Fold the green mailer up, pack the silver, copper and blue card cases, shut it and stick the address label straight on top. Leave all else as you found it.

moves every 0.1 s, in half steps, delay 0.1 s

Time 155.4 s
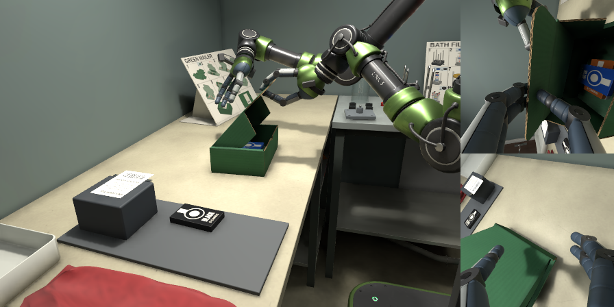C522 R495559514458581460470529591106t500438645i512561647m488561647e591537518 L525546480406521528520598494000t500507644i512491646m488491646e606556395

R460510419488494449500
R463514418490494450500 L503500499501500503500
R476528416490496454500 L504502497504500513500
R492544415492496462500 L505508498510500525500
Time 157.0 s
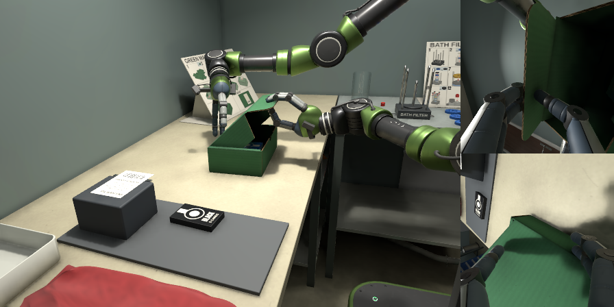C522 R492573486499587451483549586107t500438645i512561647m488563646e573523510 L527556479413457525459590512000t500503643i512489647m488489647e611556382

L486530506
Rm500495501 L486526506501500503500
R504500500 L488518505t500491496i500515493m500516493
Rm500495501
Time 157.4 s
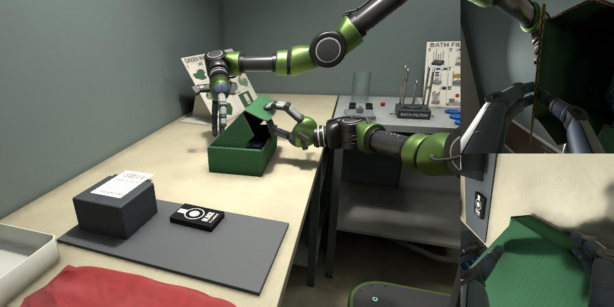C522 R492573486499587451483549586107t500438645i512561647m488563646e573523510 L526561480417450525452587515000t500506644i512491646m488491646e610556384

Rm500495501 L496504503
Rm500494501
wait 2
R503506499503500499500 L507506499t500495498i500507497m500508497
R500510500m500494502 L513508497499500497500t500499500i500501500m500501500
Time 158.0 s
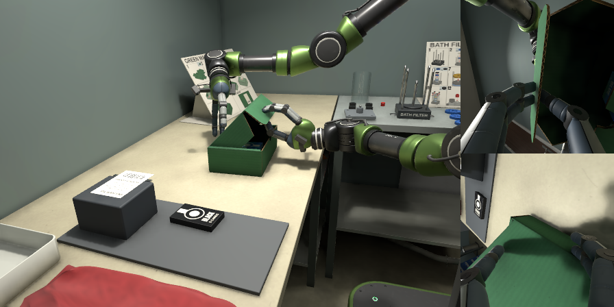C522 R492573487499587451483549586106t500438645i512561647m488562646e573523510 L525562480417450525452586515000t500506645i512491646m488491646e610556385

R500512500m500494502 L513510497494500486500t500501500i500499500m500499500
R502512501 L510508498491500473500t500503500i500498500m500498500
R503510499 L507504499488500462500t500504499i500497499m500497499
L505504498484500456500t500510500i500494499m500494499
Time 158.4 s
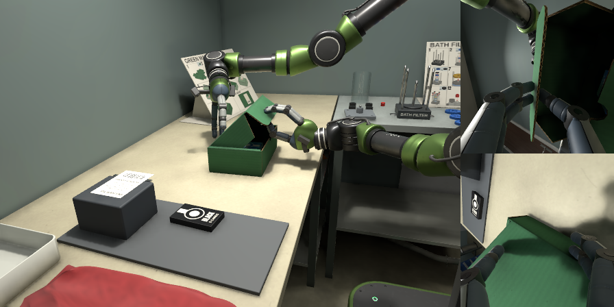C522 R492574487500588452483547586105t500438645i512561647m488558647e573522510 L526563480415455526457589513003t500508645i512487647m488487647e610556383

R503504499500500500500m500499500 L504504500483500453500t500517501i500485499m500485499
L504506500484500452500t500517501i500482499m500483498
Rm500500499 L506506501486500452500i500485499m500486498
R504502497m500501500 L506506501486500452500i500490499m500491499
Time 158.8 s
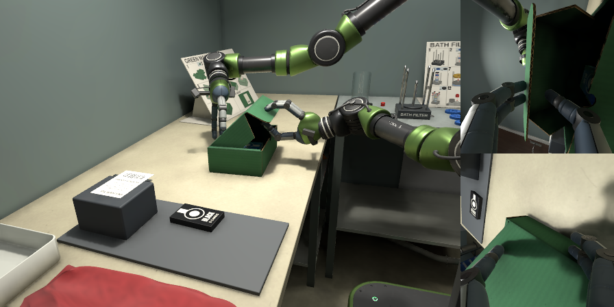C522 R492575487499588452482547586105t500437645i512561647m488558647e572522510 L526565480407478528479598506034t500523646i512472646m488472647e611556381

Rt500501501m500502500 L507504499486502452500m500497499
Rm500502500 L507504499484502452500i500499500m500501500
R504502497502500501500 L505504498484500452500i500503500m500504500
Rt500502500m500501500 L505506498483500453500i500505501m500506501
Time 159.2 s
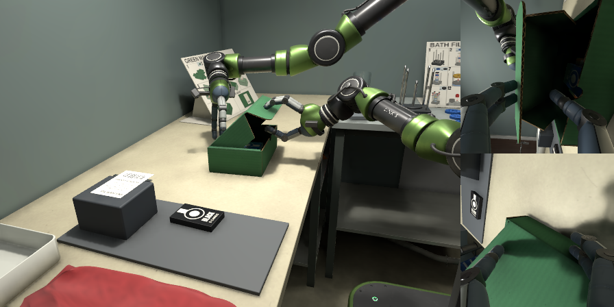C522 R492575487499587451483548586105t500437646i512561647m488559647e572521511 L527566479404504529504600499049t500528646i512462646m488462645e610556383

L505504498483500453500i500507501m500508501
Rm500502500 L504502497484500452500i500507501m500508501
R503502499m500501499 L503500499484500452500i500507500m500509501
Rm500501499 L500500500484500452500i500507500m500509500
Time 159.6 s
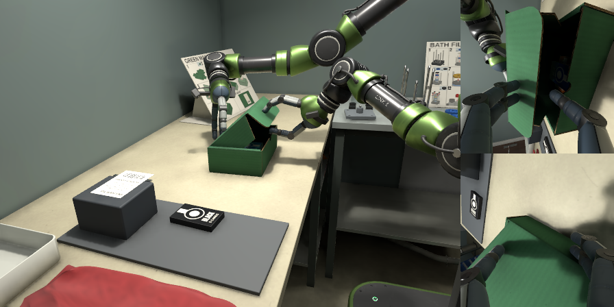C522 R492575487499588452482547586105t500438646i512561647m488560647e573522510 L529567479409530528528596492046t500529646i512465647m488466646e608556389

L497498501484500452500i500506500m500508500
R503500499503500499500t500499500 L497498501483500453500i500505500
R503502499504498500500 L496510500489500465500m500505500
R505504498506498501500 L496526500i500501500m500503500
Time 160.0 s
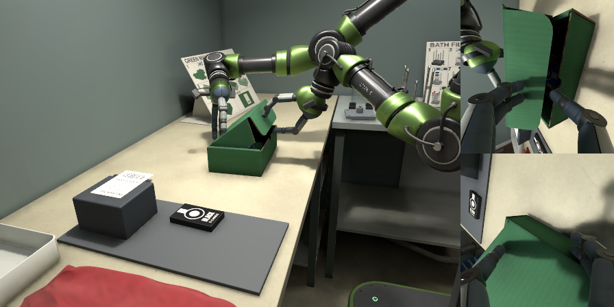C522 R492576487499588452482547587105t500439646i512561647m488561646e573522510 L529567479419553525551585485039t500529646i512472646m488473646e604556398

R506504496508496502500 L498540499i500499500m500501500
R507506495510496503500 L501546498m500499501
R505506494510494503500 L504548497i500496501m500498501
R506506496510494503500m500499501 L504548497i500495501m500497501
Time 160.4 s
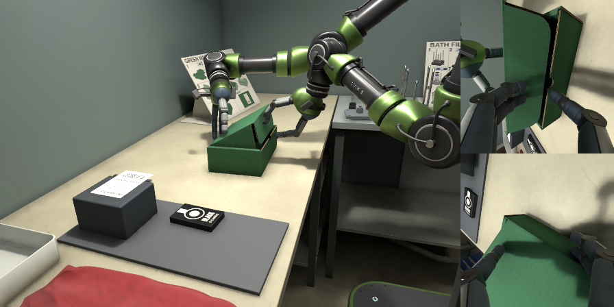C522 R492576486499590456480543588106t500438646i512561647m488562646e573523509 L530572479424561524558580483036t500529646i512475645m488476646e602555399

R506508496510494503500 L507548495i500495502m500496501
R506508496508494502500m500498501 L512542495i500495502m500495501
L509530496i500495502
Li500495501m500496500
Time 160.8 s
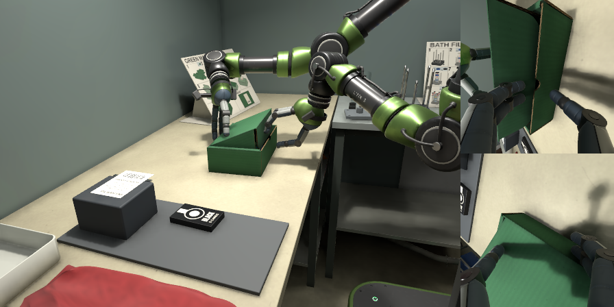C522 R493578486499592461476538589106t500438646i512561647m488562647e574524508 L531579479424561524558579482039t500529646i512472646m488473647e604556397

hold
Rt500501500m500498500
hold
hold
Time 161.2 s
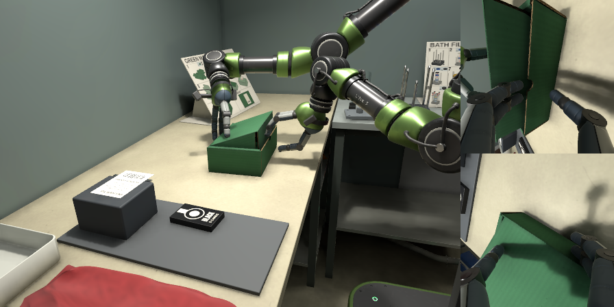C522 R493578486499592462475537589106t500438645i512561647m488562646e574524508 L532581478424561524558579482041t500529646i512470647m488470647e605556396

R503506499m500497501 L512498495
R502510501502498501500 L526496489
R502516501501496503500 L537488481
R502522501 L540480475i500501500m500502500
R503526499501494503500t500504501 L540474471i500504500
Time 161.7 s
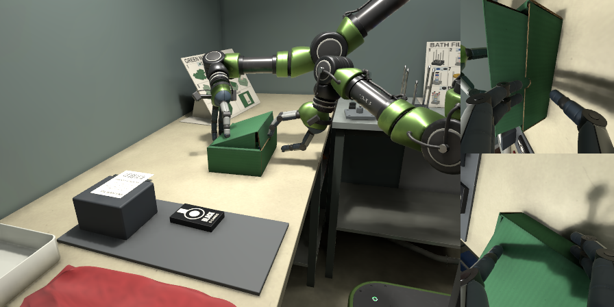C522 R493578486499592461474537589107t500436645i512561647m488560647e573523508 L535581477424561524558579482043t500529646i512468647m488470647e606556394

R503526499503494504500m500499500 L538474470
R503526499t500506502 L529480479
R503524499t500507502m500501500 Lm500501500
L507494495
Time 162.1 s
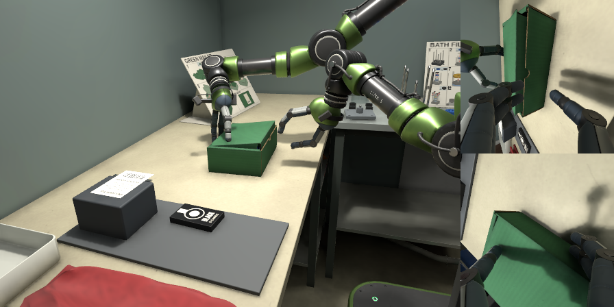C522 R493582486499592461471537588108t500435645i512561647m488559647e572521508 L541577473424561523559579482040t500529646i512471647m488471647e608556389

R502510501t500507502
Rt500508502
Rt500509502
hold
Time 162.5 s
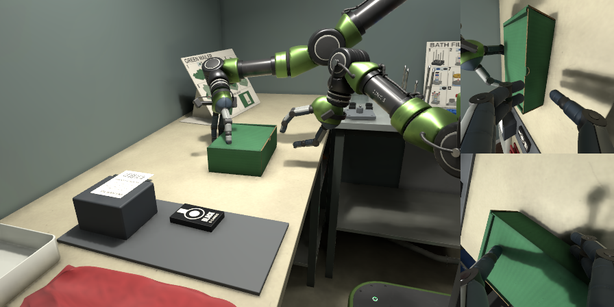C522 R493583486499592460471538588108t500435645i512561647m488560647e571521508 L542576473424561523559579483039t500529646i512472647m488472647e608556389

Rt500510502
Rt500511502
hold
Rt500511502
Rt500512502 L501500503
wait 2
Rt500512503
Rt500513503 L500498500
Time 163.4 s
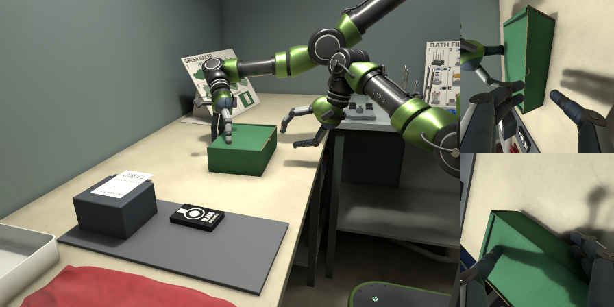C522 R493583486499592460471538588107t500436645i512561647m488560647e571521508 L542576473424561523559579483039t500529646i512472647m488472647e608556389

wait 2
R499468502t500512501i500492500m500493500 L477470488504486506500t500498499i500503499m500502499
R498428504502500501500t500513500i500489499m500489499 L450442475509474513500t500492498i500507498m500506499
R501396507500502500500t500512500i500489500m500502500 L426426464509460518500t500497499i500503499m500502499
R508384515496506500500t500510500i500488500 L415428456506454519500t500492498i500506499m500506499
R526408538490516497500t500512500i500487500 L406448454502452514500t500499500i500501500m500501500
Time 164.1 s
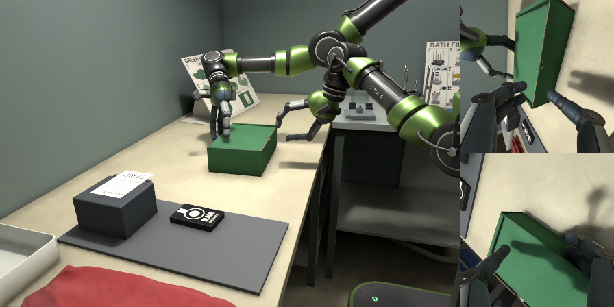C522 R492576487499592461471538588087t500449646i512551646m488554647e573522508 L535570470419557517556582491031t500524644i512476646m488476646e607556391

R542440562485526494500t500511500i500488500 L398466453498450513500t500494499i500505499m500505499
R556470580481532493500t500511500i500488500 L393484454494448508500t500505502i500498501m500498501
R562482590478536491500t500512500i500488500m500501500 L389492454493448505500i500497501
R564486591478538491500t500512500i500488500 L387496453493448505500
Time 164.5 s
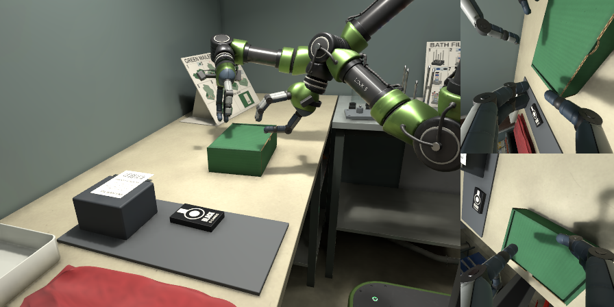C522 R497564494496589455482543588070t500462646i512537647m488561647e579528512 L520563462414551494551586505024t500520644i512479646m488479645e602556399

R565488592478538491500t500513500i500488500 L385496452493448505500
R565488589478538491500t500513500i500488500m500501500 L385498452495448506500
R565488589477538493500t500513500i500488500 L383498452496448507500
R564488591477538493500t500504500i500498500m500500499 L382500453497448510500
